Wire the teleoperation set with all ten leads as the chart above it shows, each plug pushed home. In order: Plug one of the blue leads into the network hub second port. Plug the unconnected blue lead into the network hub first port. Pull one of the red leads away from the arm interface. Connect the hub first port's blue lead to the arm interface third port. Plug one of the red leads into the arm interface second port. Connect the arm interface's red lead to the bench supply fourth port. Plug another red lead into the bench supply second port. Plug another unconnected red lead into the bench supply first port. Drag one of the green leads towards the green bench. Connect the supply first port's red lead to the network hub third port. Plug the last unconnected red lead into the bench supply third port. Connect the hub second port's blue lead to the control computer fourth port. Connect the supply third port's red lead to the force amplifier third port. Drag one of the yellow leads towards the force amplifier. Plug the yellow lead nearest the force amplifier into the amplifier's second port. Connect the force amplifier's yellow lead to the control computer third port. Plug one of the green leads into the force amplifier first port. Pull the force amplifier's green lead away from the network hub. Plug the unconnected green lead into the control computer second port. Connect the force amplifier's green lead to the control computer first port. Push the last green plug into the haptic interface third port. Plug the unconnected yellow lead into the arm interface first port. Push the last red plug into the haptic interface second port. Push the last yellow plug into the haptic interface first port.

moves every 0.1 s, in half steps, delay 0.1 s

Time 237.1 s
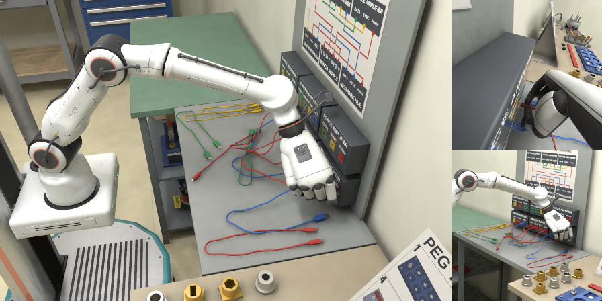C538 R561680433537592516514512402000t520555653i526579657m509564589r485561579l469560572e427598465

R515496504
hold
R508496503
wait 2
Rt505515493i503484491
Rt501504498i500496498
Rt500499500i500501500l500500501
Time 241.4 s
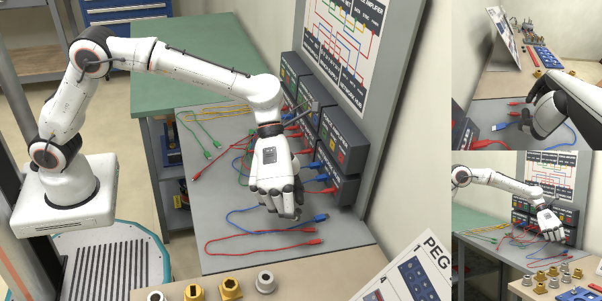C538 R539676413538592490472501404005t524547655i525586657m509562605r486557594l469555584e420593465

R497510499
hold
hold
R519510498503510497500t500501500
R536520498507516495500
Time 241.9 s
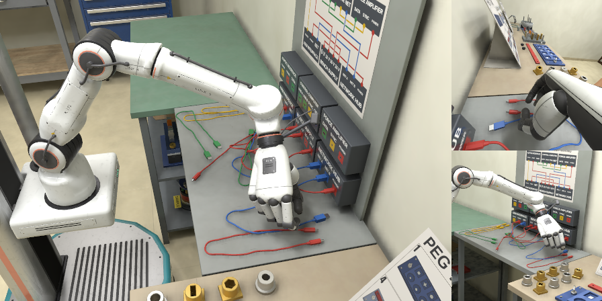C538 R539681412538592490471501404005t524547655i525586657m509562605r486557594l469555584e421594464

R535530500507516497500i501499500
R523526499506512498500
R513526499
R502528499501500497500i499500499
R498526501
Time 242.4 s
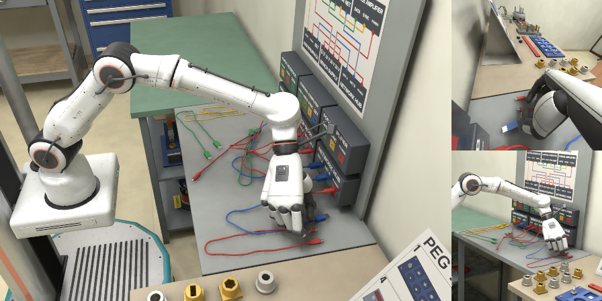C538 R546689412538592490460506408004t525548655i526585657m509562605r486557594l469555584e432602463

R498518501
R498508501
hold
R498498501
hold
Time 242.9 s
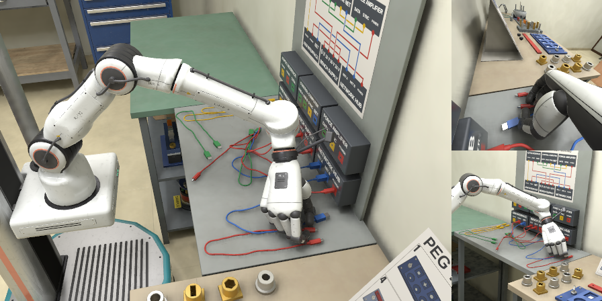C538 R546693412539591490461507408004t525548655i525586656m509562605r486557594l469555584e432603463

Rt500502500i500498500
R498500501t500505500i501496500
R498502501i501495500
Rt500504500i501495500
Rt500501499i500498499
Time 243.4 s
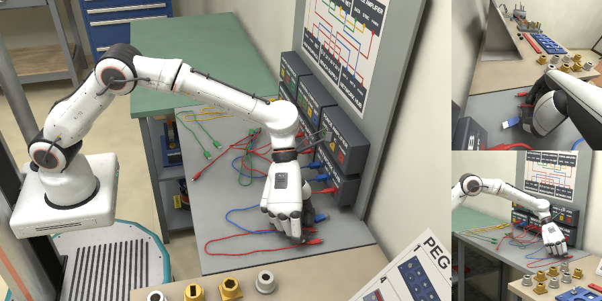C538 R546693412539591490461507408000t525552655i526583656m509562605r486557594l469555584e432603463

Rt501506497i501493497m500500497r500501497l501501498
R499502498t501512494i502489494m500499495r500500496l501501496
Rt501513494i502488494r500500496
R498500501t501513494m500500495r500500496l501501496
Rm500500496r500500496l501501497
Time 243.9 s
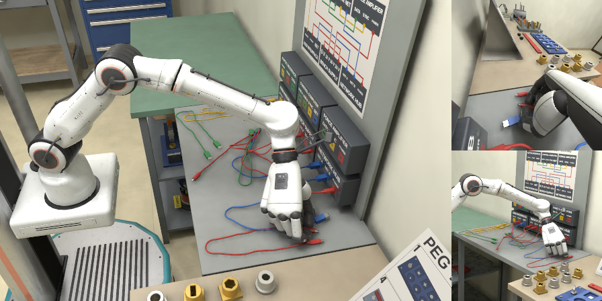C538 R547694412539591490461507408000t525553654i527580655m509561601r486557590l470556581e432603463

Ri502489495m500500496r500501496l501501497
Rt501514493i502488494m500500496r500501496l500501497
R497490499t502521489i503482490m500500496r500501496l500501497
R497474499t503524487i504479488m500500496r500501496l500501497
R498464501t502521489i503480489m500501496r499501496l500501497
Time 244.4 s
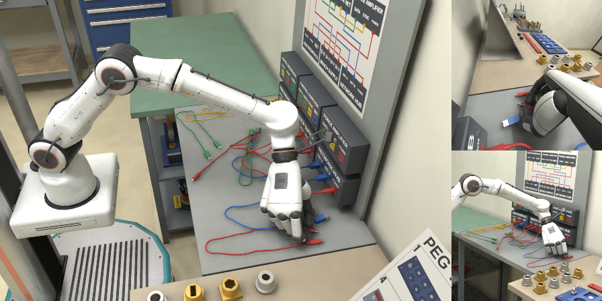C538 R546693412539592490461507408000t526554654i527580656m509562594r486558584l470558576e432603463

R497462503t501516491i502484491m500501496r499501496l500501497
R492450508499490503500t500512494i502488494m500501496l500501497
R487430514497476503500t500510495i500490495m500501497r500502498l500501498
R482412519497468503500t500512493i499488493m500502499
R483406521497468503500t501515492i502486492r500502500l500500501
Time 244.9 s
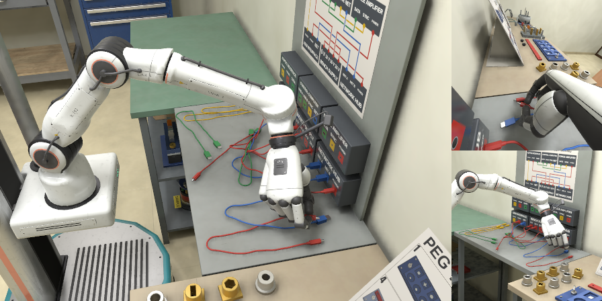C538 R545680414539592493469505405000t525554655i527580656m509563588r486559579l469560571e426597464

R482404523497468503500t502517490i503484490
R481406528497468503500t502520489i504481489m500500501
R481416541496470502500t503522487i505479487
R480430559496474502500t503523486i505478486
R479452577499482503500
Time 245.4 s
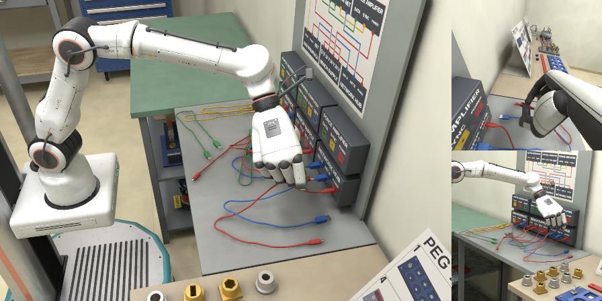C538 R540655422537593501499502400000t525554655i526579656m509564589r486561579l468560572e410587466

R479472592501490502500
R482490599500494500500
R482496599500496500500
R481498602501496502500
R483500601501496502500
